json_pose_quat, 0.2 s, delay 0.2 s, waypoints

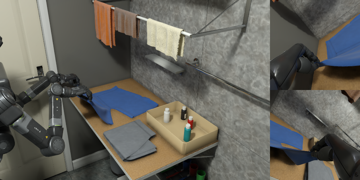R 478 -58 1025, 53 0 -85, 85 1 53, 0, tips 15 44 125, 22 54 127, 2 51 125, -12 47 122, -28 49 109. L 549 364 916, 45 9 -89, -87 -16 -46, 0, tips 15 -39 124, 22 -51 126, 5 -49 125, -12 -47 122, -28 -49 110. Base. Camera 25 -1398 1806, 45 76 -46, 86 -51 -1
{"right": {"position": [0.478, -0.058, 1.025], "rotation": [0.194, 0.678, 0.682, 0.193], "gripper": 0.000, "thumb": [0.015, 0.044, 0.125], "index": [0.022, 0.054, 0.127], "middle": [0.002, 0.051, 0.125], "ring": [-0.012, 0.047, 0.122], "little": [-0.028, 0.049, 0.109]}, "left": {"position": [0.549, 0.364, 0.916], "rotation": [0.184, -0.748, 0.620, -0.151], "gripper": 0.000, "thumb": [0.015, -0.039, 0.124], "index": [0.022, -0.051, 0.126], "middle": [0.005, -0.049, 0.125], "ring": [-0.012, -0.047, 0.122], "little": [-0.028, -0.049, 0.110]}, "base": [0.000, 0.000, 0.000]}

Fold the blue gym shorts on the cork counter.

{"right": {"position": [0.528, -0.053, 1.055], "rotation": [0.181, 0.675, 0.690, 0.186], "thumb": [0.019, 0.079, 0.107], "index": [0.019, 0.031, 0.117], "middle": [0.004, 0.041, 0.120], "little": [-0.028, 0.050, 0.109]}, "left": {"position": [0.568, 0.362, 0.928], "rotation": [0.180, -0.782, 0.582, -0.130], "thumb": [0.020, -0.072, 0.107], "index": [0.019, -0.031, 0.116], "middle": [0.005, -0.040, 0.120]}, "base": [-0.001, -0.001, -0.001]}
